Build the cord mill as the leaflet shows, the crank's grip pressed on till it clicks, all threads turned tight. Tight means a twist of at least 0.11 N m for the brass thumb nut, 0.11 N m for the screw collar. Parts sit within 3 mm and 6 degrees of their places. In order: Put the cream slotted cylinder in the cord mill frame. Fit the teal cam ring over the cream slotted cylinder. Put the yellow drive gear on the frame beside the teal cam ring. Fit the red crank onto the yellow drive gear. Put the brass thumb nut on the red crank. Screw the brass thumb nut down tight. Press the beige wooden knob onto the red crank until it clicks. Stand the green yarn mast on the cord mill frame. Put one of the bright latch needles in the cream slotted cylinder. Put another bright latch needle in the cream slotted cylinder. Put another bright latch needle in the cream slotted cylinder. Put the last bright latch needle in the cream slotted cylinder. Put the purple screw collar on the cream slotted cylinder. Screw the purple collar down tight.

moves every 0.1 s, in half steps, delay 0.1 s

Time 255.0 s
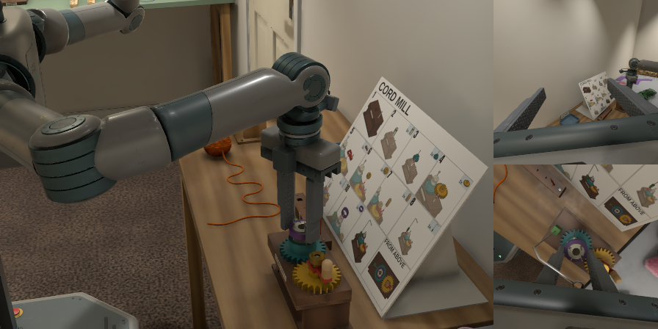C527 R517650478502600502568500427046e439596443 L466565647581507442443488419128e402622743

R494498503500522502500e505492505
R493498503500540502500
R493498503500538502500
R494498503500524502500
hold
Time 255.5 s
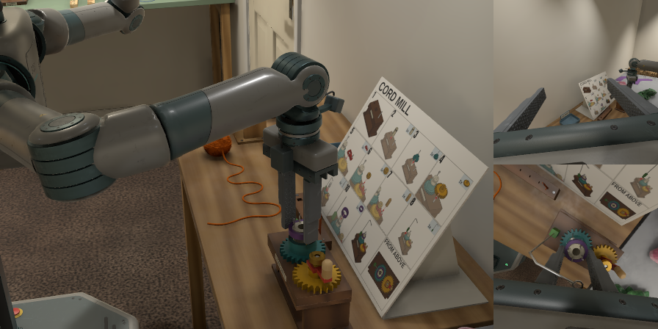C527 R517650478502600501556500417046e438595443 L466565647581507442443488419128e402622743

hold
hold
hold
R496498499500460502510
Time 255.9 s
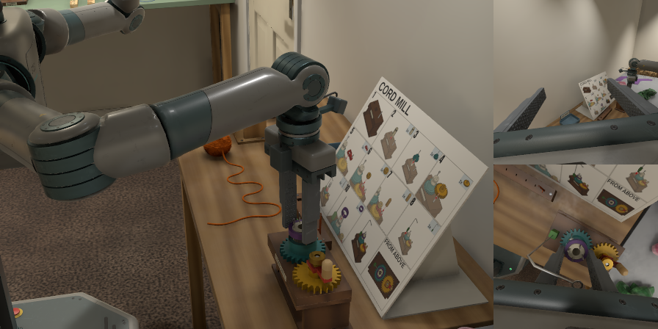C527 R517650478502600501552500415046e439595443 L466565647581507442443488419128e402622743

R500498498500420502508
R503498495500388500500
R506498497500384500500
R504498497498414500500e507496507
